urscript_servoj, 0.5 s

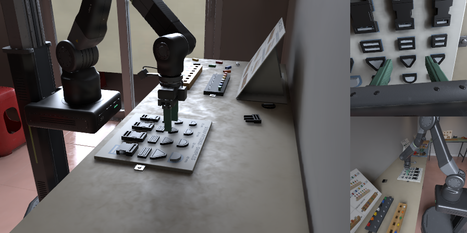R joints 20 40 91 0 49 -20, 487 -223 41, 1 0 -100, 1 100 0, 64. Torso joints 395. Base. Camera 722 -1076 457, -23 88 -41, 97 25 0
servoj([0.3472, 0.6928, 1.5907, 0.0079, 0.8527, -0.3466])
rq_move(106)
set_torso([0.395])
set_base([0.000, 0.000, 0.0000])

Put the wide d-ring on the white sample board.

servoj([0.2122, 0.6776, 1.5090, 0.0777, 0.8789, -0.6805])
